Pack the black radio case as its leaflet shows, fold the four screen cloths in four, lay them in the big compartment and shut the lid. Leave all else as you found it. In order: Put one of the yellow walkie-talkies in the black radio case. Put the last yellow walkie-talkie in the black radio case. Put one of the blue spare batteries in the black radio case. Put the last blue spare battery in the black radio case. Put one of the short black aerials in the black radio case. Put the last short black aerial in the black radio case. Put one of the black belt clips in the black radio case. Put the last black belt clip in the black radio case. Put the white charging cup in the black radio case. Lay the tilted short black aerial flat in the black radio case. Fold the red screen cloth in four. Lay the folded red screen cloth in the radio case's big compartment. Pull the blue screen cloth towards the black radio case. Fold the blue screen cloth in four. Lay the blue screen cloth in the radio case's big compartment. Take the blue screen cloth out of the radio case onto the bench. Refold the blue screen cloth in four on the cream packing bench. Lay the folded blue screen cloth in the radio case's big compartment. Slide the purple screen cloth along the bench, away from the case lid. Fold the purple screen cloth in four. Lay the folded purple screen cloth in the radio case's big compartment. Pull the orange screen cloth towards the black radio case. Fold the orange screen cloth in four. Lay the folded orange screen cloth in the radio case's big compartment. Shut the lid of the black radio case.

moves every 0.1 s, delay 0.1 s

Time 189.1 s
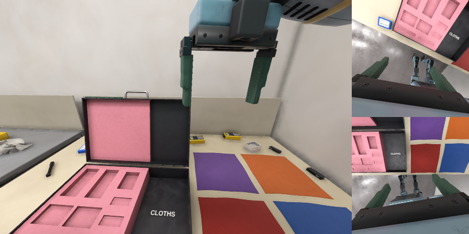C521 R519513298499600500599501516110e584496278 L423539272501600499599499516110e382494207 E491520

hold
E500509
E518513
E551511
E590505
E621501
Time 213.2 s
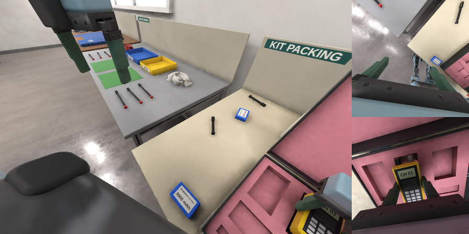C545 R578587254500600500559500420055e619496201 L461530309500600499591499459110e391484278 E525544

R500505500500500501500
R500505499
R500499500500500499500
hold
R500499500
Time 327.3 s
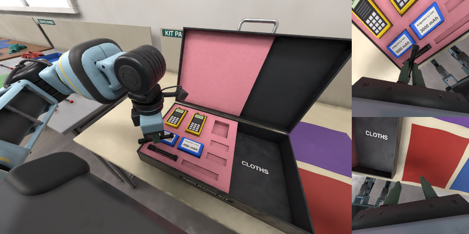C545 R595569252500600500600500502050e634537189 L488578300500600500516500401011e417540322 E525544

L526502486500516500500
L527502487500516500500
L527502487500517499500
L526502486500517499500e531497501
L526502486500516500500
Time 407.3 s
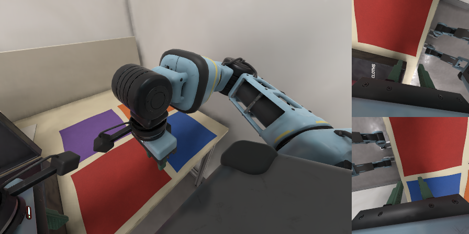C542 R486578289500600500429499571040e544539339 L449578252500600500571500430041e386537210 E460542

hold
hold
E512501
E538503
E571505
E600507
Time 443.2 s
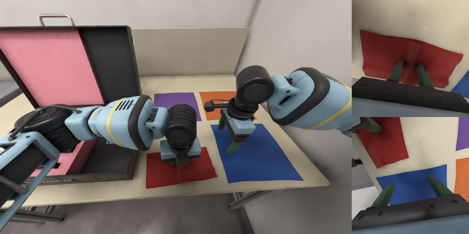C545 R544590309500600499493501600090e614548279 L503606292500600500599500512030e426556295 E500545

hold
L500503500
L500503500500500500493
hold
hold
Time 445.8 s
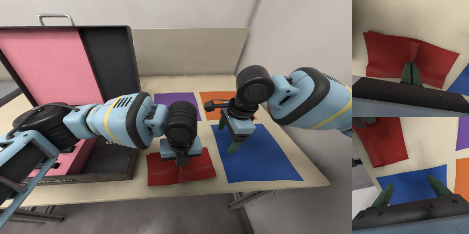C545 R544590309500600499493501600090e614548279 L503602292500600500599500513002e426555295 E500545

L500487500
L500487500
L500489500
L500490500499500500500
L500492500
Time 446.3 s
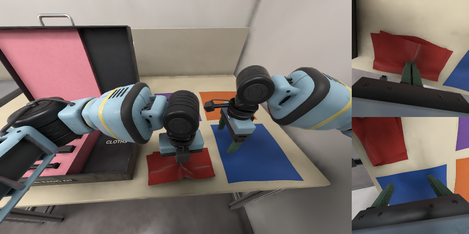C545 R544590309500600499493501600090e614548279 L503595292500600500599500513002e427551295 E500545

L500495500
L500498500
hold
hold
L500502500
L500505500
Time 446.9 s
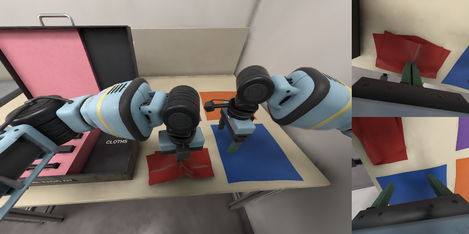C545 R544590309500600499493501600090e614548279 L503594292500600499599500513002e427551295 E500545

L500507500
L500509500
L500510501
L500511501501500500500
L500511500
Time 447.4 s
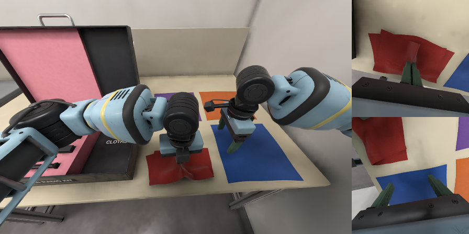C545 R544590309500600499493501600090e614548279 L503599292500600500599500513002e427554295 E500545

L500510500
L500509500
L500509500
L500507500
L500505500
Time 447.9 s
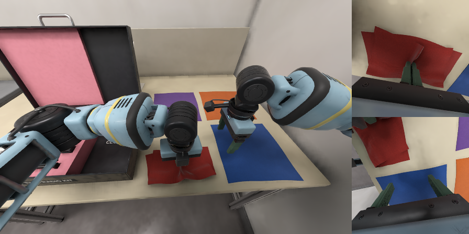C545 R544590309500600499493501600090e614548279 L503604292500600500599500513002e426556295 E500545

hold
hold
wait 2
L500501500
hold
L500502500
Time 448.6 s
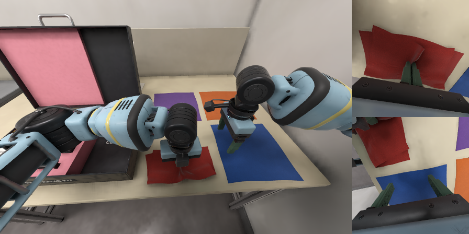C545 R544590309500600499493501600090e614548279 L503605292500600500599500513002e426557295 E500545

L500502500
L500502500
L500501500500499500512
hold
L500500500500500500500
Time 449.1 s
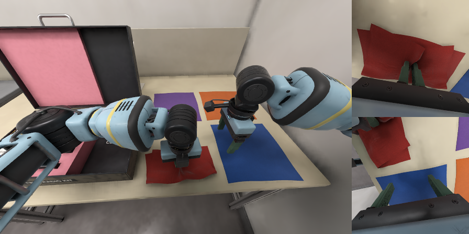C545 R544590309500600499493501600090e614548279 L503606292500600500599500513014e426557294 E500545

L500499500
L500499500500500500510
hold
hold
L500501500
L500502500500500500510
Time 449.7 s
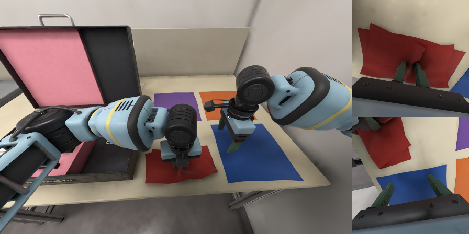C545 R544590309500600499493501600090e614548279 L503605292500600500599500513024e426557294 E500545

hold
L500502500
hold
L500502500500500500510
hold
L499501500
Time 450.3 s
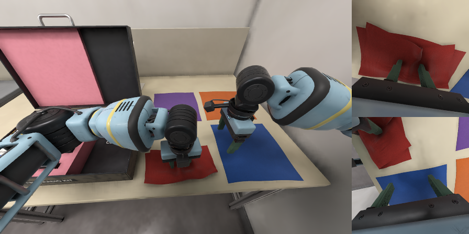C545 R544590309500600499493501600090e614548279 L504606292500600500599500513044e426557295 E500545

hold
L499501501500500500510
hold
L500501500
hold
L500502500500500500511
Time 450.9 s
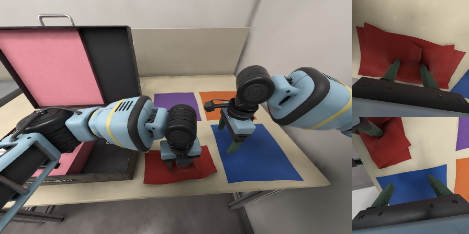C545 R544590309500600499493501600090e614548279 L503606292500600500599500513054e426557294 E500545

hold
L500501500
hold
L500501500500500500510
hold
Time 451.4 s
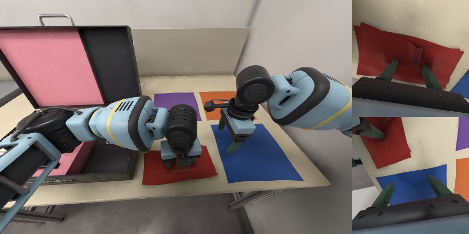C545 R544590309500600499493501600090e614548279 L503606292500600500599500513071e427557294 E500545

hold
hold
L499502500500500500510
hold
L500501500
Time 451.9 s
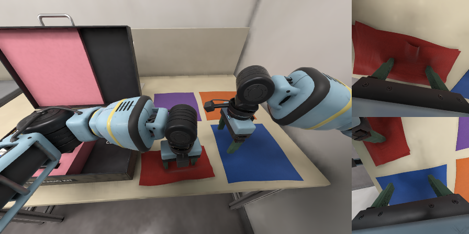C545 R544590309500600499493501600090e614548279 L503606292500600500599500513084e426557295 E500545

L500501500
L500501500500500500510
hold
hold
hold
L499501500500500500510
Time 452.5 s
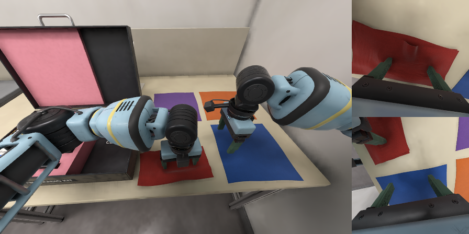C545 R544590309500600499493501600090e614548279 L504606292500600500599500513094e427557295 E500545

hold
hold
L500502500
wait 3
R499500499500503500497 L500495500500500500497
R498500498500507500495 L499488500500501500495
R497500497501511500500 L497481500
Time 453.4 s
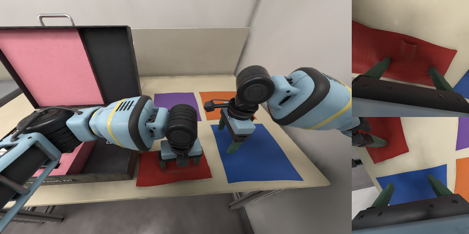C545 R544590309500600499496501600085e614548279 L503604292499600500599501513098e427556295 E500545

R497500496501514500496 L493478500500500499496
R496500496500516500500 L486479501500501500500
R496500496500517500497 L479482502500502500494
R494501495500517500500 L475484502500502500500e475487496
R493501495500517500500 L473485501500502500494e471477495
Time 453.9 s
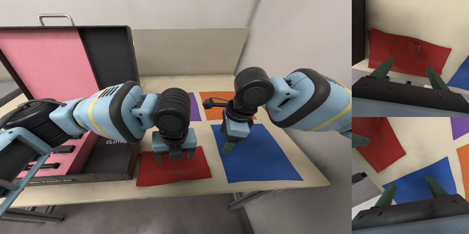C545 R542590307500600500524500597078e613548280 L496594292500600500599500511088e418550294 E500545

R491501495500517500500 L472486501500503500500e470479493
R490501495500517500495 L472486502499503500496e473488492
R489501495500516500500 L472487502
R490501494500516500497 L471490501500501500496
R490500494500517501500e493497504 L470492501
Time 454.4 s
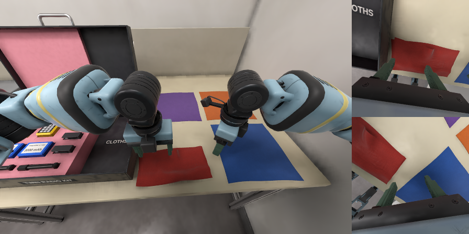C545 R537590304501600500553499585070e610549282 L481586293501600500600499507074e403543289 E500545

R490501494500517501497 L469494501500500500497
R490501495500517500500 L469495501
R490502495499517500500 L469496500500500501496
R490501495500516500500 L469495500
R490501494500516500495 L469495501500500500497
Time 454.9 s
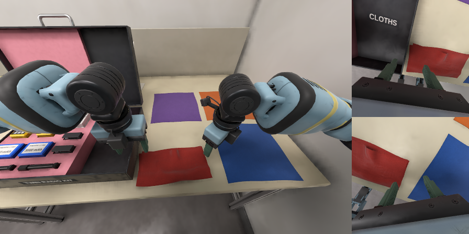C545 R532591301500600500578500563067e606549285 L464583294501600500600499506067e388543280 E500545

R489501494500517501500 L469495501
R489501495500517501497 L469495501500500501496
R490501495500517500500 L470495501
R490501494499516500500 L470496500499500500497
R491501495499515500500e493498504 L472496500
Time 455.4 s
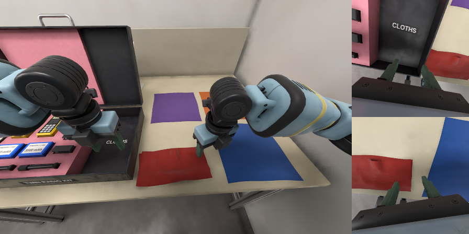C545 R526592298500600501593499536059e601550287 L448580294500600500600500506057e375543268 E500545

R492501496500514500497e495497503 L475496500
R494501497500511500500 L480497500
R496501497500507500500 L486498500500500501500
R498500498 L493499501
R499500499500501500500
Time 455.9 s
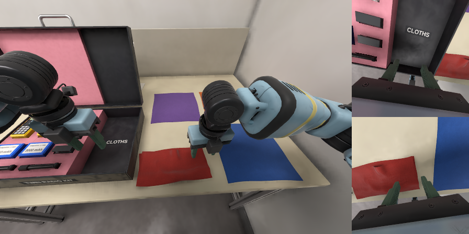C545 R522592296501600500599499516056e599550289 L437579294500600500600500506057e369543261 E500545

hold
hold
R500503500500500501500
R500508500
R500513500500500502500
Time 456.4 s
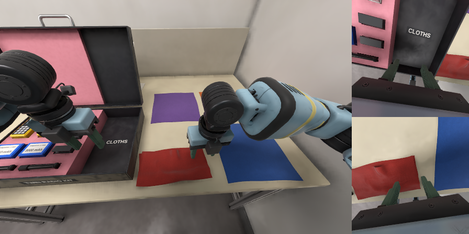C545 R522594296500600500599500515056e599551288 L437579294500600500600500506057e369543261 E500545

R500515499499500502500
R500516499499500502500
R500516499500500502500
R500513500500500502500
R500509500
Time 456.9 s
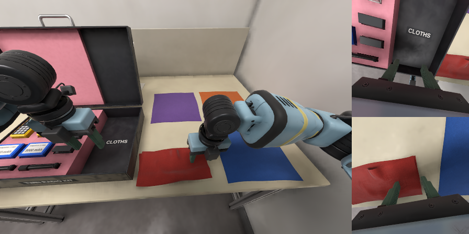C545 R522602296496600499599504516056e601556286 L437579294500600500600500506057e369543261 E500545

hold
hold
hold
R500501500
R500502500
R500503499
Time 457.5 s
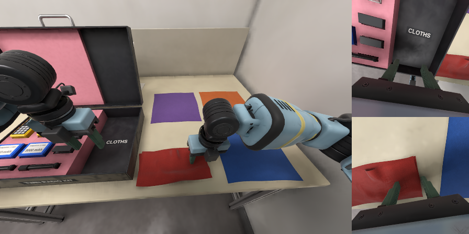C545 R522603296496600499599504516056e601557286 L437579294500600500600500506057e369543261 E500545

R500503500
R500504500
R500504500
R500503500
R500503500
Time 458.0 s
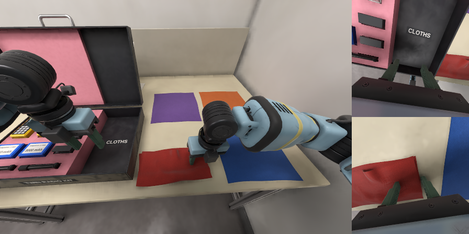C545 R522605296496600499599504515056e601558286 L437579294500600500600500506057e369543262 E500545

R500504500 L500500500
hold
hold
hold
R500503500500500501495
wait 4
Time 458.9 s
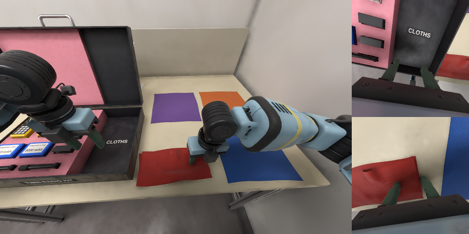C545 R522605296496600500599504516056e601558286 L437579294500600500600500506057e369543262 E500545

hold
R498503500
hold
R498503500500500502492
hold
hold
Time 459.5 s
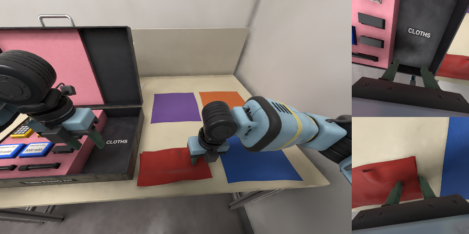C545 R523605296497600500599504515044e601558286 L437579294500600500600500506057e369543262 E500545

hold
R497503499500500501496
hold
hold
hold
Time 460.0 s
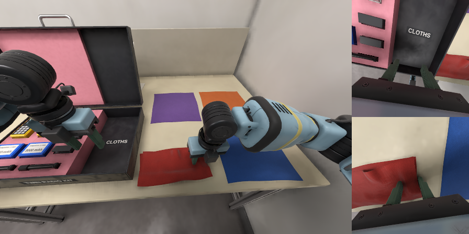C545 R523605296497600500599503515041e601558286 L437579294500600500600500506057e369543262 E500545

R498503500500500502493
hold
hold
hold
R498503500499500501495
hold
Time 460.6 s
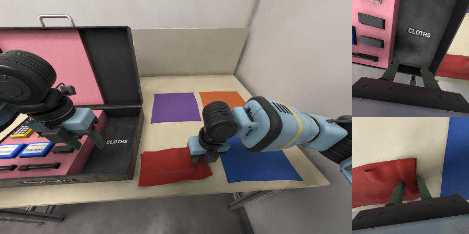C545 R522605296496600500599504515030e601558286 L437579294500600500600500506057e369543262 E500545

hold
hold
R498503499500500501495
hold
hold
